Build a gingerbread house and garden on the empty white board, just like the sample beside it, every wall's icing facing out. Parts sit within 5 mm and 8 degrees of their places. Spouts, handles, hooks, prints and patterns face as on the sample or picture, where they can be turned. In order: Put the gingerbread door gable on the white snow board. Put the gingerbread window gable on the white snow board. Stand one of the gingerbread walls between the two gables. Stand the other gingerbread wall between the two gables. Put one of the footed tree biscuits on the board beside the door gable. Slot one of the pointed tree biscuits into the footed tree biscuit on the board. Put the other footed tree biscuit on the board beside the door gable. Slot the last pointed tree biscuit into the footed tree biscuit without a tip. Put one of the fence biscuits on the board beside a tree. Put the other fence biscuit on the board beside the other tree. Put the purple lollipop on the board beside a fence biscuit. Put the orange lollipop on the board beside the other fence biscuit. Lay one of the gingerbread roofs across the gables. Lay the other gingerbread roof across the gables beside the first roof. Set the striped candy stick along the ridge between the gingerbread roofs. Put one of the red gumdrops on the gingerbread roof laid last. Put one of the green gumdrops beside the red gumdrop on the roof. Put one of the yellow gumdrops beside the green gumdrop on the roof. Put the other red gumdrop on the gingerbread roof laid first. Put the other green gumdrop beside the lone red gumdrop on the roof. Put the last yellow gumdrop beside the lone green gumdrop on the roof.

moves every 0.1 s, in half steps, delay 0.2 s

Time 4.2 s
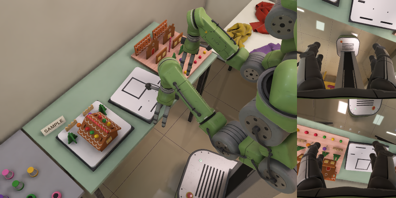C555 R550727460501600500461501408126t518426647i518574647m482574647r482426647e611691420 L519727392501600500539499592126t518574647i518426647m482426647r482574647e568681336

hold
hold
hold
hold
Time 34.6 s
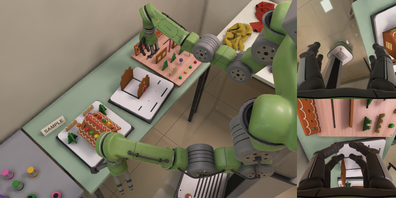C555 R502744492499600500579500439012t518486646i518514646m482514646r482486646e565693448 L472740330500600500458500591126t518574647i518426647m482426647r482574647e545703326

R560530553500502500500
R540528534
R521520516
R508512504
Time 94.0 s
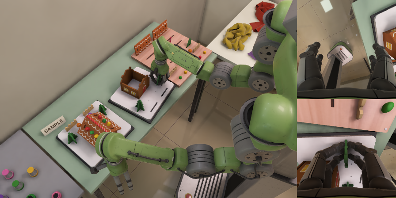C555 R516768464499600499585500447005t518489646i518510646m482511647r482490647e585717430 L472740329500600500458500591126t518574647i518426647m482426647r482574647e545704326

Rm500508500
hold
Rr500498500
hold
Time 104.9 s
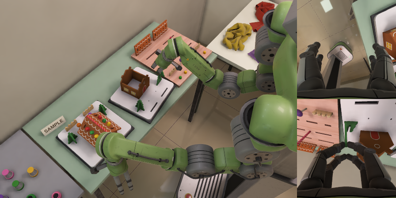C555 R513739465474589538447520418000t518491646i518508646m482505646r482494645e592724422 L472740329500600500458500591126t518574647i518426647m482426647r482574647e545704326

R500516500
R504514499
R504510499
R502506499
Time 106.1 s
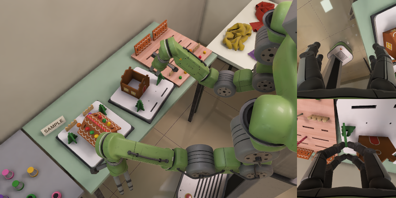C555 R512745464481593532447518417000t518491646i518508646m482505646r482494645e589723423 L472740329500600500458500591126t518574647i518426647m482426647r482574647e545704326

R510518516479500512500
R508522510488500509500
R505522502
R502518499
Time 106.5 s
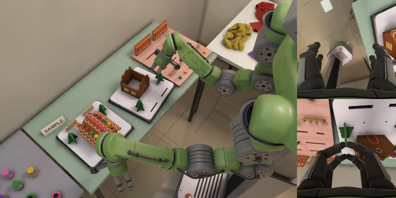C555 R513748467473594519446501416000t518491646i518508646m482505646r482494645e591725426 L472740329500600500458500591126t518574647i518426647m482426647r482574647e545704326

R502512499
R502506499
hold
hold
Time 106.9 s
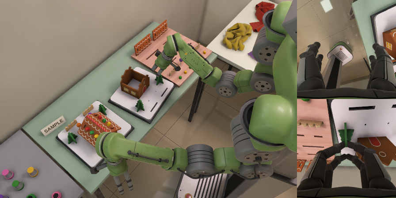C555 R513752467471594517446499416000t518491646i518508646m482505646r482494645e593727425 L472740329500600500458500591126t518574647i518426647m482426647r482574647e545704326

hold
Rt500510495i500485493m500487493r500513493
Rt500503499i500495498m500495498r500505498
Rt500499500i500501500m500501500r500499500
Rt500499500i500501500m500501500r500499500
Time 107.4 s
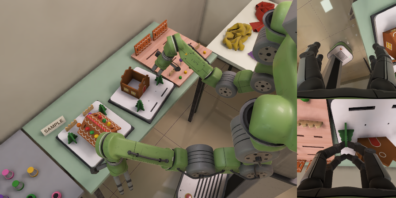C555 R513752467471594517446499416001t518491646i518508646m482505646r482494645e593727425 L472740329500600500458500591126t518574647i518426647m482426647r482574647e545704326

Rt500498500i500502500m500502500r500498500
Rt500498500i500502500m500502500r500498500
Rt500494500i500507500m500507500r500494500
Rt500491500i500512500m500512500r500490500
Rt500493500i500513500r500490500
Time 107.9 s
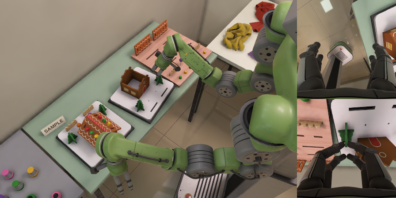C555 R513752467471594517446499416006t518488646i518510646m482508646r482491646e593727425 L472740329500600500458500591126t518574647i518426647m482426647r482574647e545704326

Ri500508500
Ri500502500
Ri500498500
Rr500499500
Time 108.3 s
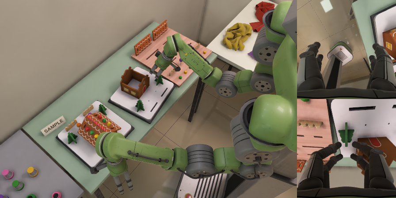C555 R513752467471594517446499416026t518480646i518522646m482519646r482481646e593727425 L472740329500600500458500591126t518574647i518426647m482426647r482574647e545704326

R502492499
R501484502499498498500
R495472504500492496500
R490464508502482493500
R482462515505468490500
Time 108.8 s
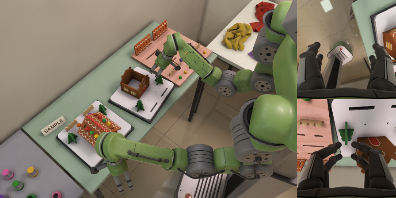C555 R513750467472594517447499415024t518480646i518520646m482519646r482480646e592727425 L472740329500600500458500591126t518574647i518426647m482426647r482574647e545704326

R480466520507456485500
R490478525508446480500
R507494525505438479500
R531510525505434479500
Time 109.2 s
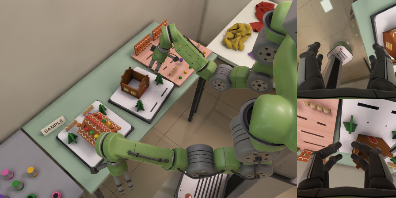C555 R509743470477596514469506405024t518480646i518520646m482519646r482480646e585720429 L472740329500600500458500591126t518574647i518426647m482426647r482574647e545704326

R547520523504432482500
R559526521502432482500
R563530521502432482500
R567534525500432483500
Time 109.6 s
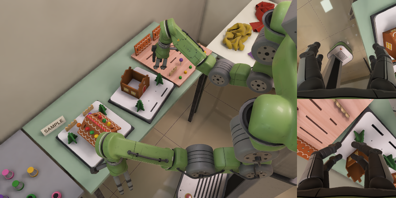C555 R516746475485599508516510402024t518480646i518520646m482519646r482480646e584715433 L472740329500600500458500591126t518574647i518426647m482426647r482574647e545704326

R567536526498434484500
R562536524496442484500
R556536520498450488500
R542532515497464492500e515496499
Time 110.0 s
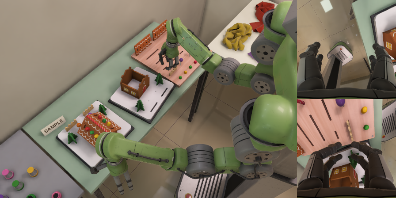C555 R529753480495600502560505420024t518480646i518520646m482519646r482480646e590713433 L472740329500600500458500591126t518574647i518426647m482426647r482574647e545704326

R527528509498478494500e510500498
R513518506e502502499
R507514502e502506499
Re502504499
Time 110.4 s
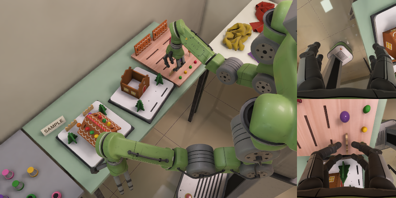C555 R537760483500600500577500436024t518480646i518520646m482519646r482480646e593712433 L472740329500600500458500591126t518574647i518426647m482426647r482574647e545704326

hold
hold
hold
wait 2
R501498497
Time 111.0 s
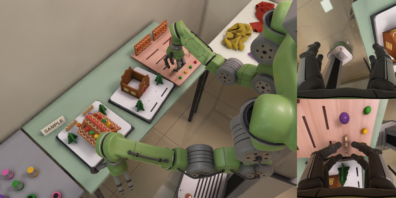C555 R537761483500600500577500436024t518480646i518520646m482519646r482480646e593713433 L472740329500600500458500591126t518574647i518426647m482426647r482574647e545704326

hold
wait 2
R502520499500498500500t500505500i500496500m500496500r500503500
R502542499
R502546499
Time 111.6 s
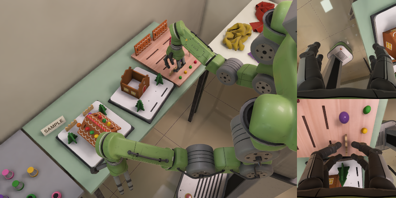C555 R537761483500600500577500436024t518480646i518520646m482519646r482480646e593713432 L472740329500600500458500591126t518574647i518426647m482426647r482574647e545704326

R502532499500500500500t500505500i500496500m500496500r500503500
R502516499t500505500i500496500m500496500r500503500
Rr500503500
Rt500505500i500496500m500496500r500503500
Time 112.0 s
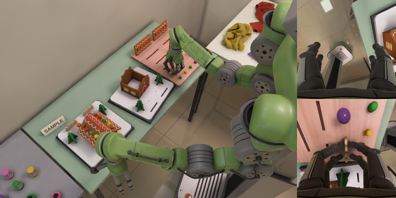C555 R537769483501600500577499436014t518486646i518516646m482515646r482483646e594717432 L472740330500600500458500591126t518574647i518426647m482426647r482574647e545704326

Rt500505500i500496500m500496500r500503500
Ri500496500m500496500r500503500
Rt500499500i500496501m500496501r500503501
Ri500501500m500501500r500503501
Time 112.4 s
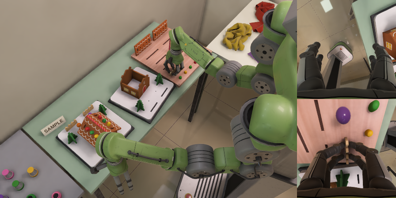C555 R537770483500600500577499436005t518491647i518512646m482511646r482486646e594717432 L472740329500600500458500591126t518574647i518426647m482426647r482574647e545704326

Ri500501500r500504501
Rr500505500
Rr500506500
Rt500504498i500495498m500495498r500505497
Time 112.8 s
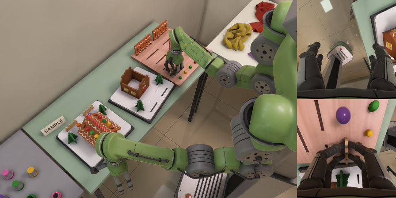C555 R537769483500600500577499436005t518489647i518510647m482510647r482489647e594717432 L472740329500600500458500591126t518574647i518426647m482426647r482574647e545704326

Rt500509496i500487495m500487495r500512494
Rt500514494i500480491m500480491r500519490
Rt500513494i500480491m500480491r500520490
Ri500482491m500482491
hold
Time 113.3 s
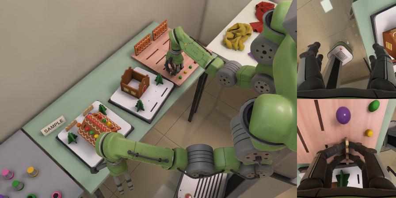C555 R537770483500600500577499436001t518492646i518509646m482509646r482492646e594717432 L472740330500600500458500591126t518574647i518426647m482426647r482574647e545704326

R502494499
R502490499
R502484499
R502478499
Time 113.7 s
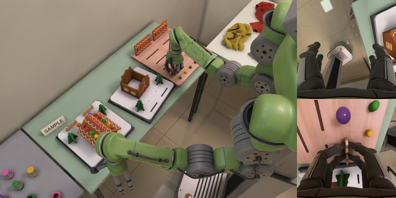C555 R537769483500600500577499436001t518492646i518509646m482509646r482492646e594717432 L472740330500600500458500591126t518574647i518426647m482426647r482574647e545704326

R502472499
R501468497
R495464487
R488462473
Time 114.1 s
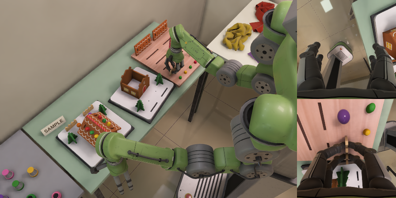C555 R537766483500600500577500436001t518492646i518509646m482509646r482492646e594715432 L472740329500600500458500591126t518574647i518426647m482426647r482574647e545704326

R477460449
R466456425501498502500
R456456403500496506500
R451460390501494508500
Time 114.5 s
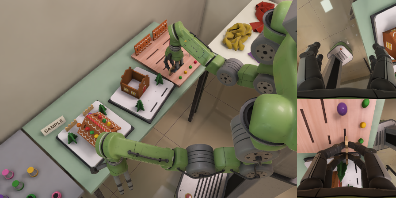C555 R534758478500600500577500436001t518492646i518509646m482509646r482492646e593712431 L472740330500600500458500591126t518574647i518426647m482426647r482574647e545704326

R450476382501490515500
R449494380504488522500
R451516379505486524500
R453528383506486521500e523538470
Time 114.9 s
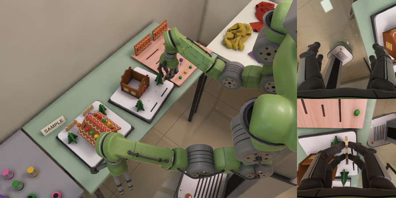C555 R524750456494600502580506440001t518492646i518509646m482509646r482492646e594712424 L472740329500600500458500591126t518574647i518426647m482426647r482574647e545704326

R457536394504490516500
R462536409500494511500
R469532435
R480528458
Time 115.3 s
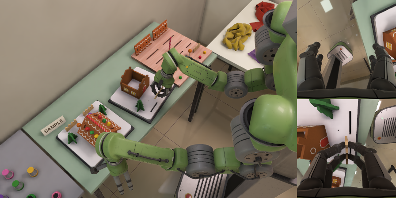C555 R514755433481598505583519447001t518492646i518509646m482509646r482492646e598719418 L472740329500600500458500591126t518574647i518426647m482426647r482574647e545704326

R491520482
R500512494
R502506499501500502500
hold
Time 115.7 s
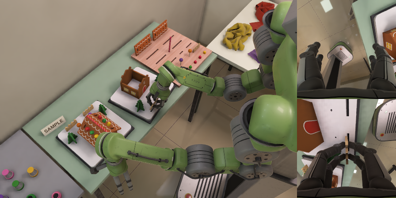C555 R509761423479598504583521448001t518492646i518509646m482509646r482492646e597722417 L472740329500600500458500591126t518574647i518426647m482426647r482574647e545704326

R503498501
hold
hold
hold
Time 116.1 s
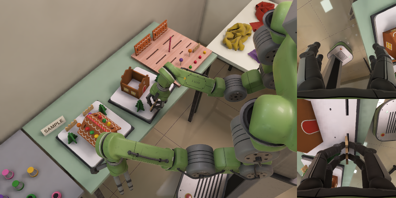C555 R509762423478597505583521448001t518492646i518509646m482509646r482492646e597723417 L472740329500600500458500591126t518574647i518426647m482426647r482574647e545704326

R500504500497500497500
R500508500493500494500
R501510502
R501508502
R504508500
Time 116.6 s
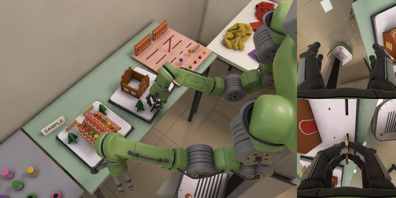C555 R509763423480598502583518448001t518492646i518509646m482509646r482492646e596722417 L472740329500600500458500591126t518574647i518426647m482426647r482574647e545704326

R506504498
R508502499r500518491
R509502501
R508502504499500498500
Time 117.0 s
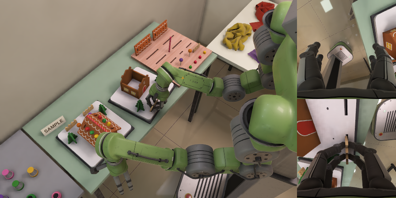C555 R509764423480598502583518448001t518492646i518509646m482509646r482492646e596723417 L472740329500600500458500591126t518574647i518426647m482426647r482574647e545704326

R506500504496500495500
R502500506492498490500
R501500508490498484500
R498502507491498482500
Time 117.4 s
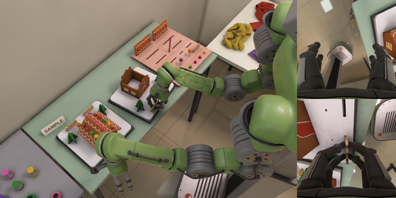C555 R510764424482598501584516448001t518492646i518509646m482509646r482492646e596723417 L472740329500600500458500591126t518574647i518426647m482426647r482574647e545704326

R495504504493500481500
R494508502498500482500
R494512500502500482500
R495512498504500488500
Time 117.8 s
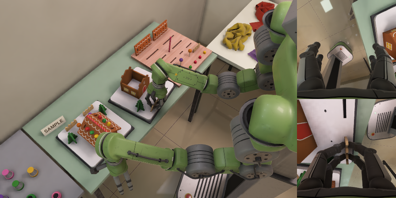C555 R510765424493600495585503448001t518492646i518509646m482509646r482492646e589720419 L472740329500600500458500591126t518574647i518426647m482426647r482574647e545704326

R499510496504500494500
R501506497504500499500
hold
hold
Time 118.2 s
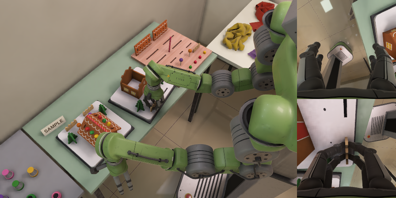C555 R508768424503600497585496448001t518492646i518509646m482509646r482492646e583717419 L472740329500600500458500591126t518574647i518426647m482426647r482574647e545704326

hold
Rt500510495i500486494m500486494r500514494
Rt500503498i500495498m500495498r500505498
Rt500499500i500501500m500501500r500499500
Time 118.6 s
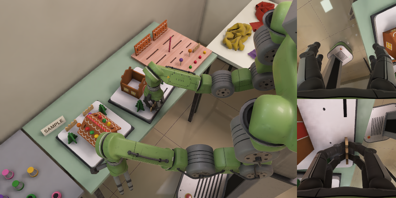C555 R508768424503600498585496448001t518492646i518509646m482509646r482492646e583718418 L472740329500600500458500591126t518574647i518426647m482426647r482574647e545704326

Rt500499500i500501500m500501500r500499500
Rt500498500i500502500m500502500r500498500
Rt500498500i500502500m500502500r500498500
Rt500494500i500506500m500506500r500493500
Rt500491500i500509500m500509500r500490499
Ri500507500m500507500
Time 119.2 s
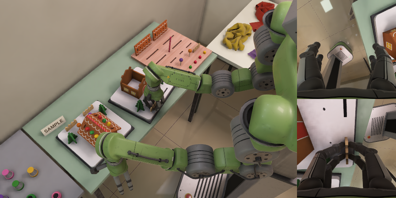C555 R508768424503600498585496448006t518489646i518511646m482511646r482489647e583718418 L472740329500600500458500591126t518574647i518426647m482426647r482574647e545704326

R502498499i500505500r500495500
Rm500502500
hold
hold
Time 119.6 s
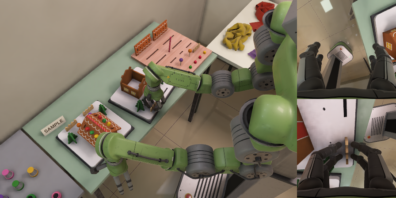C555 R508768424503600498585496448022t518481646i518519646m482519646r482481646e583718418 L472740329500600500458500591126t518574647i518426647m482426647r482574647e545704326

R503492501
R503482503
R509470514
R519462527
R534454551
